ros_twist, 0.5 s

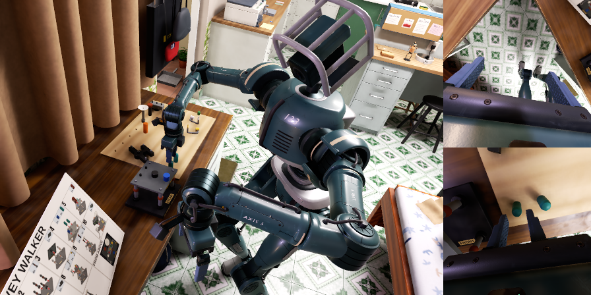R 382 -256 75, 0 0 -100, -63 -77 0, 32. L 496 310 292, 0 0 -100, 0 -100 0, 110. Base. Camera 672 685 930, -37 -69 -62, -92 37 15

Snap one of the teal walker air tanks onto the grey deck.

right_twist: {linear: {x: 0.001, y: 0.001, z: -0.065}, angular: {x: 0.02, y: 0.00, z: 0.00}}
right_gripper: {position: 0.032}
left_twist: {linear: {x: 0.000, y: 0.000, z: 0.000}, angular: {x: 0.00, y: 0.00, z: 0.00}}
left_gripper: {position: 0.110}
cmd_vel: {linear: {x: 0.000, y: 0.000}, angular: {z: 0.000}}
